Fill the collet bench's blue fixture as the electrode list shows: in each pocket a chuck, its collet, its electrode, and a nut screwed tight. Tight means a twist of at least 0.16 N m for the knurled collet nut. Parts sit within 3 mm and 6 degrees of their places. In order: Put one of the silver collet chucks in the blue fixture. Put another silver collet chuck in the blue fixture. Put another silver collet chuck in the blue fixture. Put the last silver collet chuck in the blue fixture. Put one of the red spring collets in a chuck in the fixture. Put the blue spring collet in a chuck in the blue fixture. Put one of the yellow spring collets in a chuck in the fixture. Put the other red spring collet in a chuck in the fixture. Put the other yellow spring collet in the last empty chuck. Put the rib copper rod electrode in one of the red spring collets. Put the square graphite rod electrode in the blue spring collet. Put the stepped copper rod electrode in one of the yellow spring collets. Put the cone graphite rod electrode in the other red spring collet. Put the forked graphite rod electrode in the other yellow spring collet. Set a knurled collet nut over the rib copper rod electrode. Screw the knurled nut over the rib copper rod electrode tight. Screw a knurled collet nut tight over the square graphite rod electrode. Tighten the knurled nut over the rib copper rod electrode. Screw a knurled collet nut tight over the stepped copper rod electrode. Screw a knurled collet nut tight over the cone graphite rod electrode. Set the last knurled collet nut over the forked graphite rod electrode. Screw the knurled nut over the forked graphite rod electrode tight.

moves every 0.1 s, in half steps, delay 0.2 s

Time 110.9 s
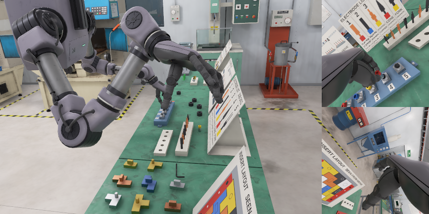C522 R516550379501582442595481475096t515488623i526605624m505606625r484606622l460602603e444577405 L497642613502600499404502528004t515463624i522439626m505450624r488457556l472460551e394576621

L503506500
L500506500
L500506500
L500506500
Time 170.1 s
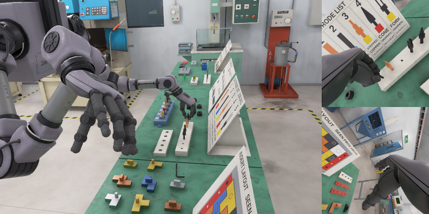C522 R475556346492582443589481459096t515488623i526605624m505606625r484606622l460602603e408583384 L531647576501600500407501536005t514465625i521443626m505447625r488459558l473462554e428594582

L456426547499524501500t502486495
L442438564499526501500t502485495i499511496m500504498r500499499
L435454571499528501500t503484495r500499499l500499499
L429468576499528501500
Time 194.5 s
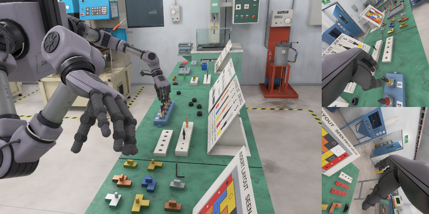C522 R475556346492582443589481459096t515488623i526605624m505606625r484606622l460602603e408583384 L495628597503600496458505591030t515476624i522430625m505430625r489460566l473463559e416541628

hold
L500500500
hold
B500503500
B500510500
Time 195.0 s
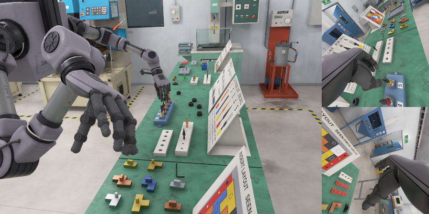C522 R475556346492582443589481459096t515488623i526605624m505606625r484606622l460602603e408583384 L495628597503600495458506591030t515476624i522430625m505430625r489460566l473463559e416540628

B500521500
B500532500
B500542500
B500550500
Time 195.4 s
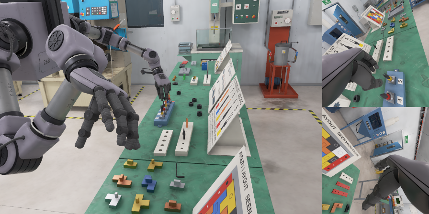C522 R476556353492582443589481459096t515488623i526605624m505606625r484606622l460602603e409583392 L496628604503600495458506591030t515476624i522430625m505430625r489460566l473463559e418540636

B500556501
B500562501
B500565500
B500566500
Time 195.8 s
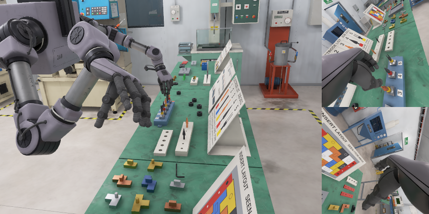C522 R481556377492582443590481460096t515488623i526605624m505606625r484606622l460602603e414583415 L501628628503600495458506591030t515476624i522430625m505430625r489460566l473463559e422540660

B499566500
B499564500
B500561500
B500557500
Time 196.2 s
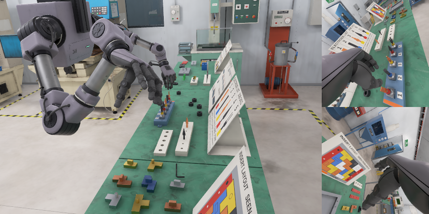C522 R486556405492582443589481460096t515488623i526605624m505606625r484606622l460602603e419583443 L506627657503600495458505591030t515476624i522430625m505430625r489460566l473463559e427540688

B500549500
B500541500
B500531500
B500520500
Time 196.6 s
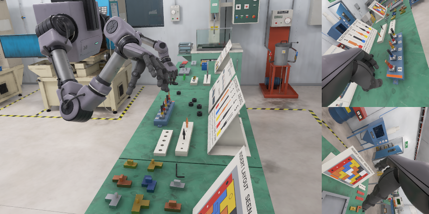C522 R490556427492582443589481460096t515488623i526605624m505606625r484606622l460602603e424583465 L510627678503600495458506591030t515476624i522430625m505430625r489460566l473463559e432540709

B500510500
hold
hold
hold
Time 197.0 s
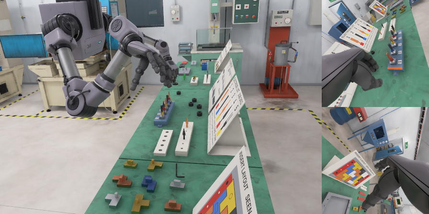C522 R491556432492582443589481460096t515488623i526605624m505606625r484606622l460602603e425583471 L511627684503600495458506591030t515476624i522430625m505430625r489460566l473463559e433540715

hold
L513494499500494500500t500501500
L530488496501488501500t500504500i500496500m500496500
L555492493501482501500t500507500i501493500m500493500
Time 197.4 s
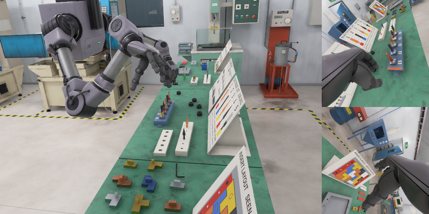C522 R491556432492582443590481460096t515488623i526605624m505606625r484606622l460602603e425583470 L512627683503600495456506590031t515476624i522430625m505430625r489460566l473463559e433540714

L579502491501476501500
L595518487501474501500
L603532487503472500500
L599550486503472500500
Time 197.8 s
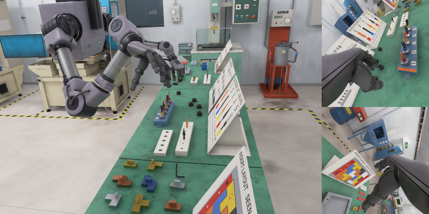C522 R491556432492582443590481460096t515488623i526605624m505606625r484606622l460602603e425583470 L528627682502600496442504582044t515482624i523424625m505424625r489460566l473463559e436564704

L591566486504474501500
L572580487504474501500
L551582492504474501500
L527578496504474501500
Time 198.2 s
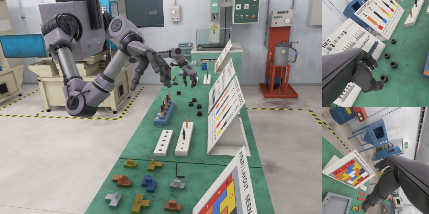C522 R492556432492582443589481460096t515488623i526605624m505606625r484606622l460602603e425583471 L547640679501600497427503569044t515483624i523423625m505424625r489460566l473463559e452582682

L513564499504474501500
L504548501503478500500
L501530501503484500500
L500516503
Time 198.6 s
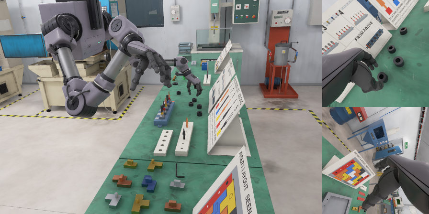C522 R491556432492582443589481460096t515488623i526605624m505606625r484606622l460602603e425583470 L551654678500600499416500555044t515483624i523423625m505424625r489460566l473463559e457586672

hold
L500500500501500499500
L500500500
hold
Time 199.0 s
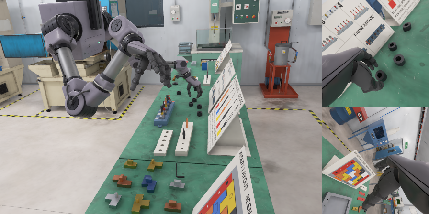C522 R491556432492582443590481460096t515488623i526605624m505606625r484606622l460602603e425583470 L551656678500600500414500552044t515483624i523423625m505424625r489460566l473463559e456586671

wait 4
L499500499
hold
hold
hold
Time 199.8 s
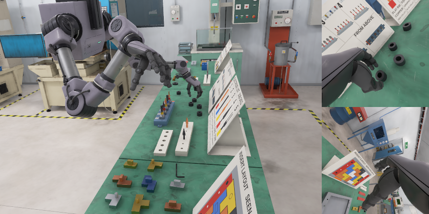C522 R491556432492582443589481460096t515488623i526605624m505606625r484606622l460602603e425583470 L551656678500600500414500552044t515483624i523423625m505424625r489460566l473463559e456587671

L501510499
L501520499t500497500i500502500m500502500
L503524500t500494500i500505500m500505500
L503526500m500505500
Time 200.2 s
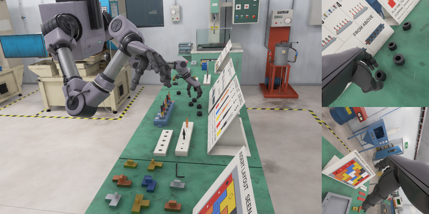C522 R491556432492582443589481460096t515488623i526605624m505606625r484606622l460602603e425583470 L551658678500600500414500552044t515482624i523424625m505424625r489460566l473463559e457587670

L501520499t500495500i500505500m500505500
L500514500t500496500i500505500m500505500
Lt500496500i500505500m500505500
L500502500t500501500i500505500m500505500
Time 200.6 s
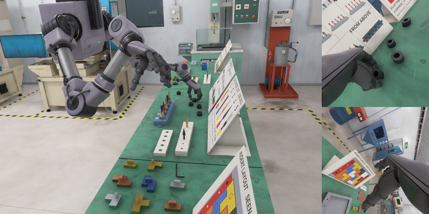C522 R491556432492582443589481460096t515488623i526605624m505606625r484606622l460602603e425583470 L551662678500600500414500552031t515476624i523430625m505430625r489460566l473463559e460586668

Li500501500m500506500
Lt500495499i500502499m500502499
Lt501484497i500505499m500504498r500500498l500500498
Lt502477494i499509498m500506497r500500497
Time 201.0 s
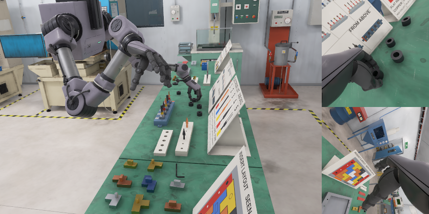C522 R491556432492582443589481460096t515488623i526605624m505606625r484606622l460602603e425583470 L551663678500600500414500552029t515477625i522433625m505435626r489460566l473463559e460586668

Lt501484496i499507499m500506498l500500497
Lt501484496i499509498m500508497r500500497
Lr500500497l500500498
Lt502485496l500500498
